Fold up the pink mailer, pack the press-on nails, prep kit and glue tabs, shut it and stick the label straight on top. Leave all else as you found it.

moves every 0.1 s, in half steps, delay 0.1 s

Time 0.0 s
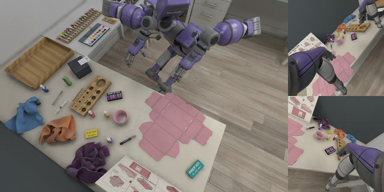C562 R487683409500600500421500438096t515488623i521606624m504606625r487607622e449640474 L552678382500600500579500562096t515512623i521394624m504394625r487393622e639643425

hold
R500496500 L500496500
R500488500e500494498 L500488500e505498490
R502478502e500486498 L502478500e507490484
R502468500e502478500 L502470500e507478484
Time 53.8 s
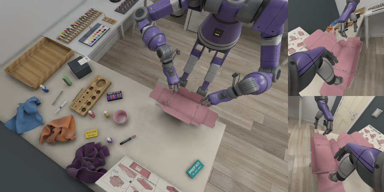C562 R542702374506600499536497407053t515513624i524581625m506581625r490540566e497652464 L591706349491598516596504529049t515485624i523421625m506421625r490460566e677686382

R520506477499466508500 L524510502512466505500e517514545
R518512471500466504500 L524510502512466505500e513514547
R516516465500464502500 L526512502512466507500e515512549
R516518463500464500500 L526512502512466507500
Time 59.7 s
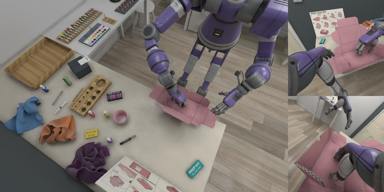C562 R551727359500600499581499441051t514514624i524580626m506580625r490540566e509662440 L605712350463590523553500585096t515520618i521385619m504383619r487383616e684692411

R498520506 Lt500501500i500501501m500502501
Lt500496501i500505502m500503501r500504502
Rt502498501 Lt500504499i500498500m500500501r500502501
Rt502497501 Lt500498502i500504502m500504503r500504502
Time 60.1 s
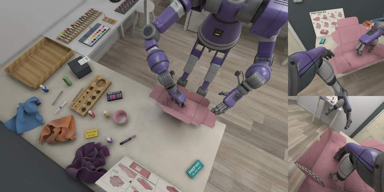C562 R551727359500600499581499441051t514514624i524580625m506581625r490540566e509662440 L605712350463590523553500585096t515518619i521387620m504385620r488386618e684692411

Rm500502501 Lt500499501r500502501
Lm500505503
L498502500t500484504i500508503m500504501
Lt500499500i501500500m500501501r500501501
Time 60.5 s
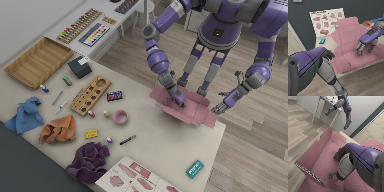C562 R551727359500600499581500441051t515514624i524580625m506581625r490540566e509662440 L605712350463590523553500585096t515516621i521390621m504389623r488390619e684692411

Ri499502500 Lt500499501i500502502m500504502r500504502
Rt503496501 L500502498t500504500i500500501
Rt503496500m501502501 Lt500500501i500503502
Lt500491502i500507502m500504501
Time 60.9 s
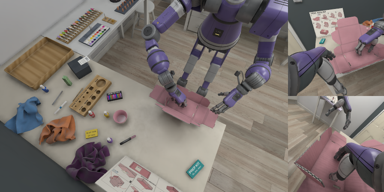C562 R551727359500600499581500441051t515514624i523580625m506581625r490540566e509662440 L605712350463590523553500585096t515513622i521392623m504393625r488393621e684692412

Lt500499500i500501500m500501500
Ri500501500 Lt500499500i500501500m500502500r500503500
Lt500500501i500501501m500503500r500504500
Lt500494501i500506501m500502500r500502500
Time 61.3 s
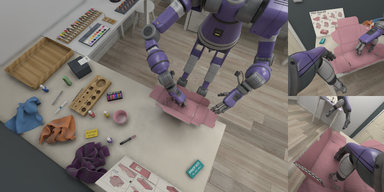C562 R551727359500600499581499441052t515513624i523581625m507580625r490540566e509662440 L605712350463590523553500585096t515510623i521396624m504396625r488394621e685692412

Rt502496501 Li500507501m500505500r500505500
Lt500496500i500503500m499500500r500505500
Lt500491502i500504501m500503500
Ri501500500m500502501 Lt500502500i500500499
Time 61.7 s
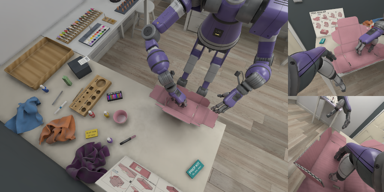C562 R551727359500600499581499441052t515514624i523581625m507580625r490540566e509662440 L605712350463590523553500585089t515505624i521402626m504400625r488400621e685692412

Lt500499501i500502500m500501500
Lt500487502i500509501m500505500
Rm499503501 Lt500503499i500499500m500502500
Lt500503499i500499500m500501500
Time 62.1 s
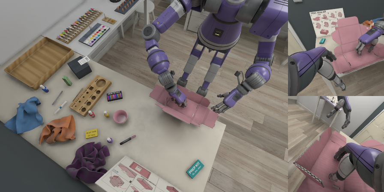C562 R551727359500600499581500441052t515513624i524581625m507580625r490540566e509662440 L605712350463590523553500585082t515501626i521405626m504401625r488402621e685692412

Rt502495500i500499500 Lt500494500i500504500m500504500
L498502498t500503499i500500499m500502500r500503500
L498502498500498500500t500500499i500501500m500503500r500504500
L500502500t500504498
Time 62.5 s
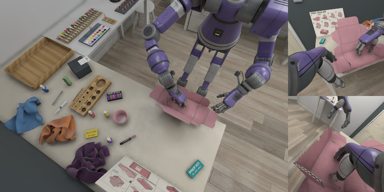C562 R551727359500600499581500441052t515513624i524581625m506580625r490540566e509662440 L605712350463590523553500585074t515496626i521409626m504406625r488402621e684692411

L500502500t500504499
Ri499499500 Lt500496501i500504500m500503500
Rm500504501 Lt500499500i500500499m500501500
Lt500492501i500501500m500502500r500505500
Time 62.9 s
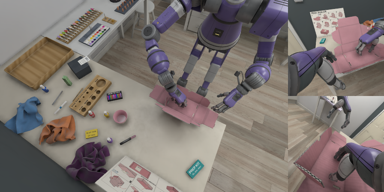C562 R551727359500600499581499441052t515513624i524581625m506580625r490540566e509662440 L605712350463590523552500586080t515502625i521408626m504407625r488405621e684692412

Lt500502499m500502500r500502500
Rt503495501 Lt500498499i500503500m500503500r500504500
hold
Lt500493500i500503500m500503500
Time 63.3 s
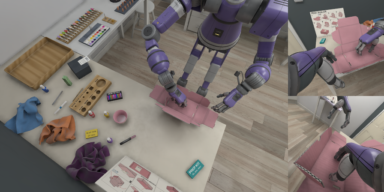C562 R551727359500600499581499441052t515513624i523581625m506580625r490540566e509662440 L605712350463590523552500586074t515498625i521409626m504409625r488408621e684692412

Rm500504501 Lt500499500i500501500m500501500
Lt500498500i500502500m500502500r500502500
Lt500497500m500501500r500504500
L498502500t500485500i500507500m500504500
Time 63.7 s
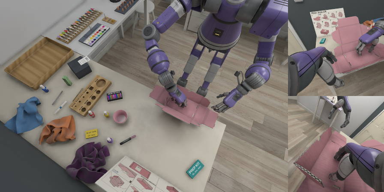C562 R551727359500600499581500441052t515513624i523580625m506580625r490540566e509662440 L605712350463590523552500586067t515494624i521412625m504412625r488411621e684692412

Ri501499501 Lt500499500i500501500m500501500
L500502498t500488500i500508500m500505500
L500502498t500502500i500502500m500502500r500502500
Lt500499500i500501500m500501500r500504500
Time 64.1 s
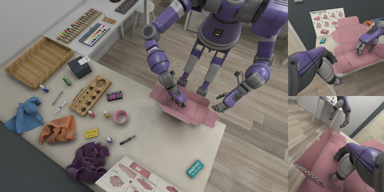C562 R551727359500600499581499441052t515513625i524580626m506582626r490540566e509662440 L605713350463590523552500586054t515485625i521418626m504415625r488414621e684692412

L498502500t500492499i500505500m500504500r500508500
Ri500500499 L492510501t500498500i500504500m500505500r500504500
Ri500501499 L482524501t500497500i500505500m500505500r500505500
Rt502495500m500502500 L464548504i500503500m500505500r500504500
